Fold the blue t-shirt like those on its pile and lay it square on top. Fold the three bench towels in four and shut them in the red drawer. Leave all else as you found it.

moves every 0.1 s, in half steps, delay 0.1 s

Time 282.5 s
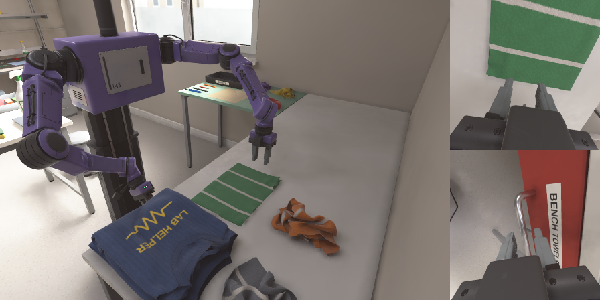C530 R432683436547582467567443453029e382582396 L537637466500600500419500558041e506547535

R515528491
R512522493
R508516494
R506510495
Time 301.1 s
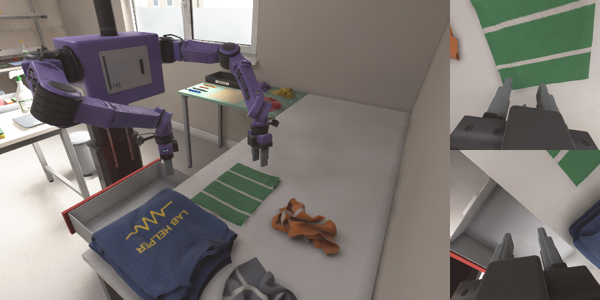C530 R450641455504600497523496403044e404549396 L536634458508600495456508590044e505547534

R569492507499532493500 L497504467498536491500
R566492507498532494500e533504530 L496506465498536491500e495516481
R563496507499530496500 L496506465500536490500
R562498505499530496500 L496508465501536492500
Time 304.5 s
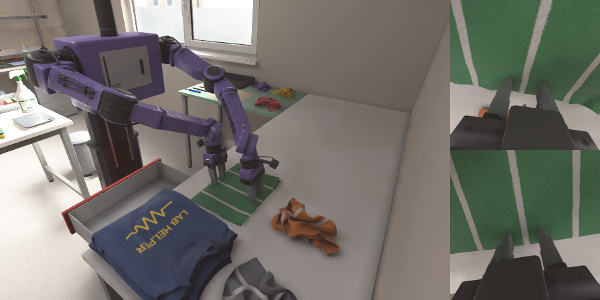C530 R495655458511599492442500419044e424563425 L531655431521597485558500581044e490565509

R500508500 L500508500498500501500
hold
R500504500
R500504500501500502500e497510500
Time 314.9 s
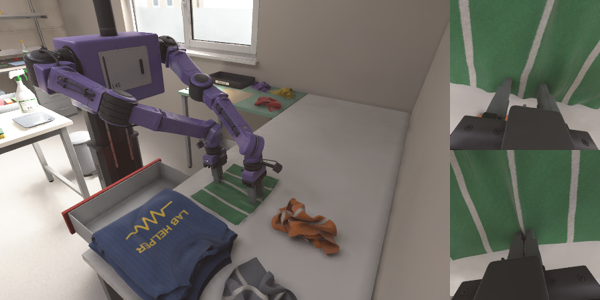C530 R495656458512599492441500419007e424564425 L531656431514599490558500581038e477570499

hold
L500506503500500500494
Le501502502
L500508500500500500493
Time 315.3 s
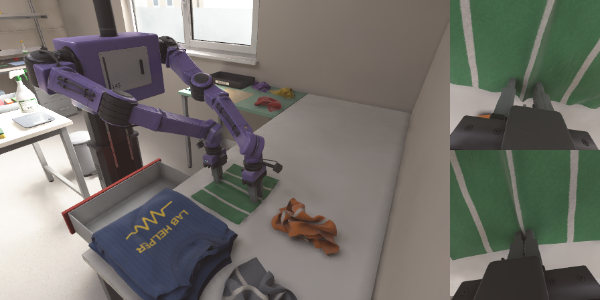C530 R495656458512599492441500419007e424564425 L531656431514599490558500581032e479570500

L498508501e487506493
L498508501500500500493
hold
hold
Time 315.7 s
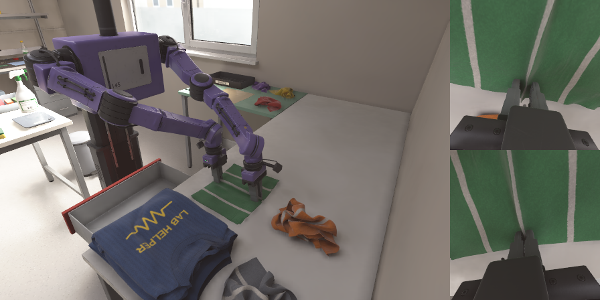C530 R494656458512599492441500419007e424564425 L531656431514599490558500581019e479570500

L500508500501500502492
Le492506496
L500506500e492502499
Le493500501
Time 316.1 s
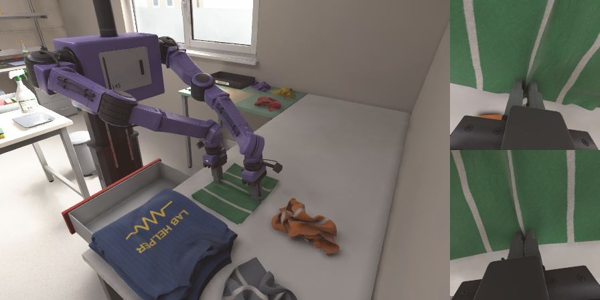C530 R494656458512599492441500419006e424564424 L531656431513599491558500581012e478570499

R502504499 L500506500500500500496
hold
hold
hold
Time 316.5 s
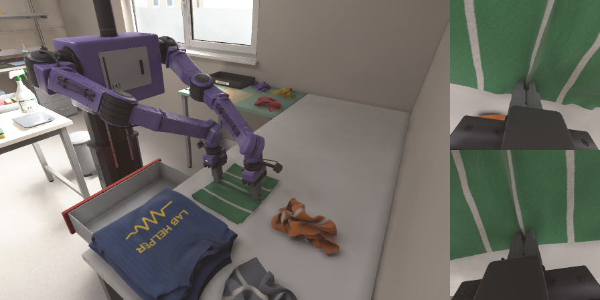C530 R495656458511599492441500419007e424564425 L531656431513599490558500581006e478570499

L500508500500500500495
hold
hold
hold
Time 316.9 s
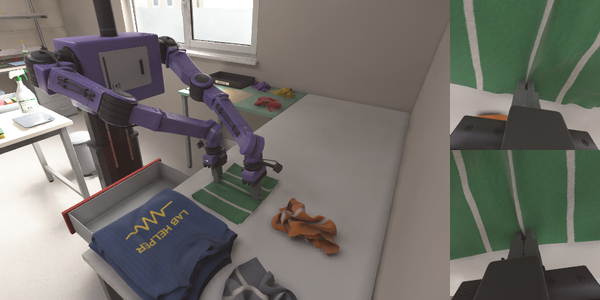C530 R495656458512599492441500419007e424564425 L531656431514599490558500581002e477570499

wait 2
R502500499 L500506500
R503494498499500498500 L500504500
R503486498498500497500 L500502500
R503476498496500495500 L498498501499500498500
R505470496496500495500 L498494501
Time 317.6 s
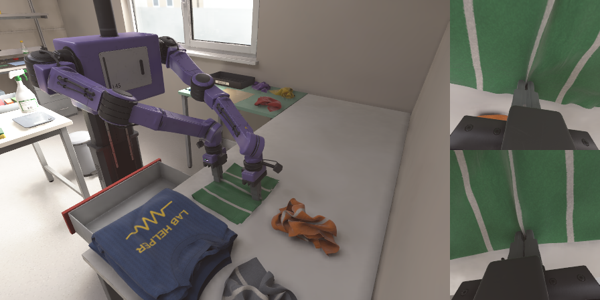C530 R495654458513599491441500419006e424562423 L531656431514599491558500581002e480570501

R505466496495500494500 L498492501497500500500
R505464496495500494500 L498490501497500500500
R502462496495500494500e496478485 L498488501
R502462496495500494500 L498488501499500498500
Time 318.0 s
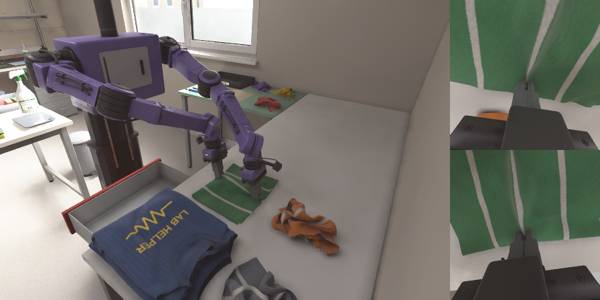C530 R496647457517598488442500419006e424557421 L531654431515598489558500581002e486568506

R503464498495500494500 L498488501499500498500
R503468498495500494500 L500490500
R503472498496500495500 L500492500499500498500
R502478499496500495500 L500494500
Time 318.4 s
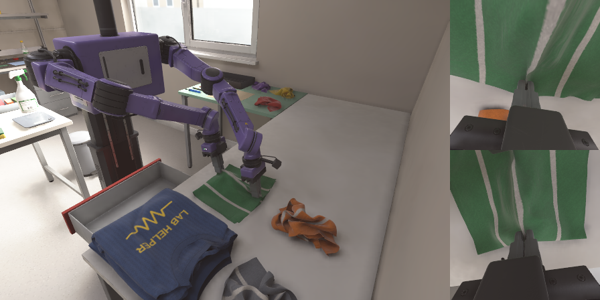C530 R496641457521597485442500419006e423553419 L531652432515598489558500581002e488566507

R502482499 L500494500
hold
hold
hold
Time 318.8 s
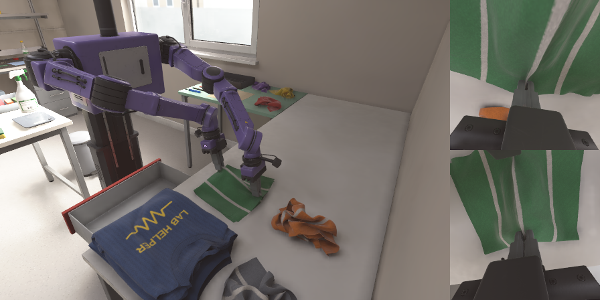C530 R496639457522596484441500419006e423551419 L531651432516598488558500581002e489565508

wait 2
R500494500 L498496501
R500488500 L498490501
R500484500 L500484500
R500484500 L500484500
R500484500 L500484500
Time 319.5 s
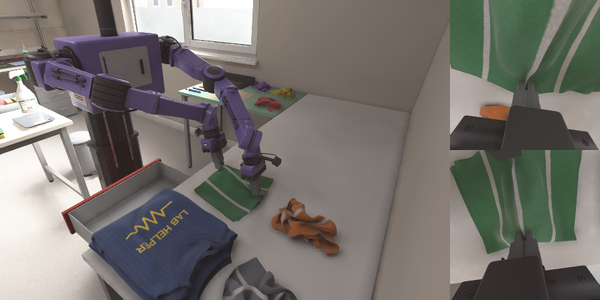C530 R497637457522596484441500419006e423550419 L531650432516598488558500581002e490564509

R499484498 L500484500
R499484498e499498496 L500484500
R500486500 L500486500
L498490501
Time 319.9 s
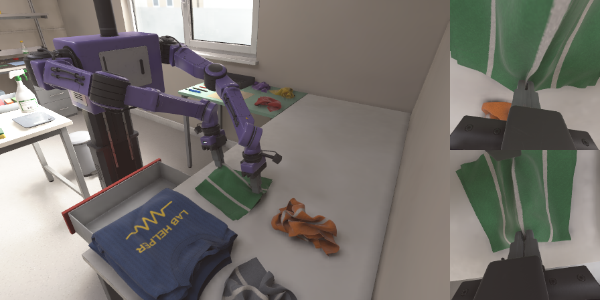C530 R496634456522596484441500419006e423549418 L531647432516598488558500581002e492562510

hold
R498498501
L500500500
hold
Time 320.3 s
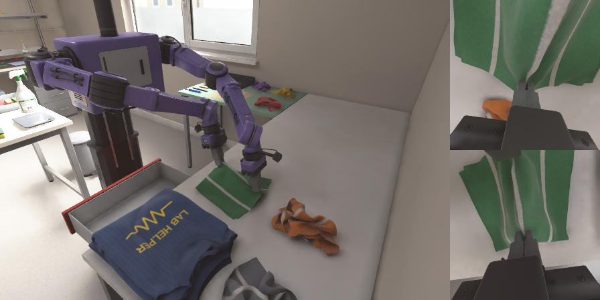C530 R496634457522596484441500419006e423549418 L531646432516598488558500581002e492562510

hold
R500500500 L500500500499500498510
L500500500499500498506
hold
hold
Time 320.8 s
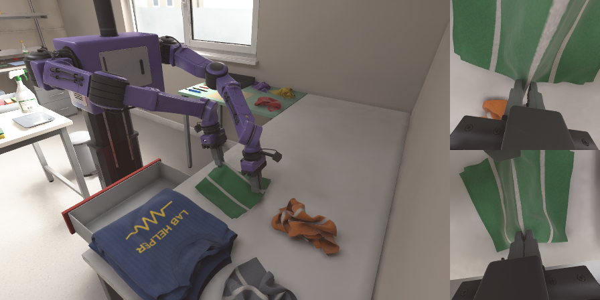C530 R496634457522596484441500419006e423549418 L531646432516598488558500581007e492562511

L500500500500500500514
hold
hold
hold
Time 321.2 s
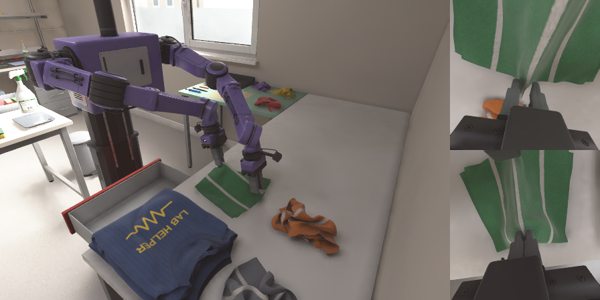C530 R496634457522596484441500419006e423549418 L531646432516598488558500581021e492562511

L500500500500500500519
hold
hold
hold
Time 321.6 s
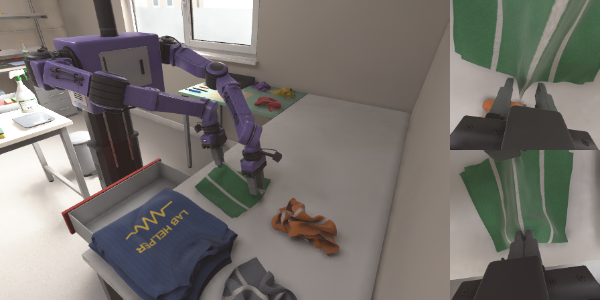C530 R496634457522596484441500419006e423549418 L531646432516598488558500581040e492562511

L500502500500500500516
hold
R500502500 L498506501
R500508500 L497514500
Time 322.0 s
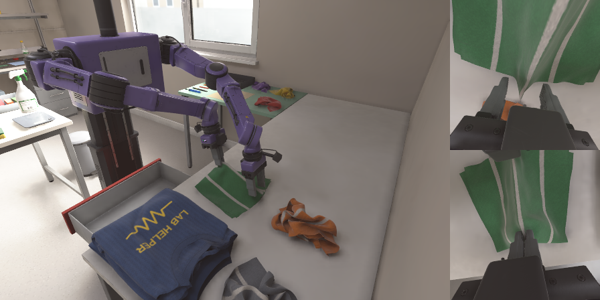C530 R497634457522596484441500419006e423549418 L531647432516598488558500581056e492562511

R500514500 L497526500
R500516500 L500532500
R499514498 L503534500
L502528499
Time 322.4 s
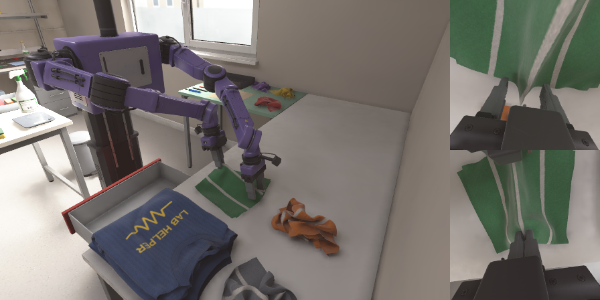C530 R497636457522596484441500419006e423550418 L531652432516598488558500581056e490565509

L500522500
R500500500 L499516498500500500500
L500512500
L500508500
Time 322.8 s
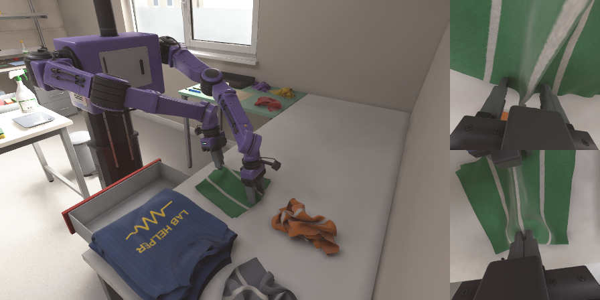C530 R496637457522596484441500419006e423550418 L531655432516598488558500581056e487568506

hold
L500502500
hold
hold
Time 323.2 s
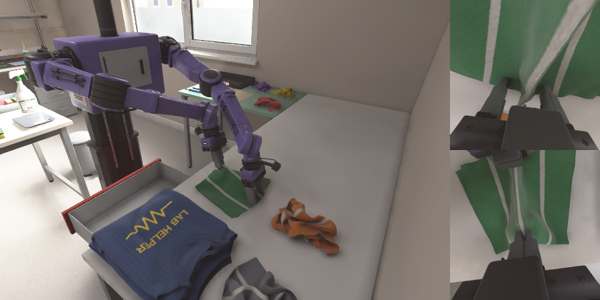C530 R496637457522596484441500419006e423550418 L531655431516598488558500581056e486568506

L500502500500500500491
hold
L498502501
hold
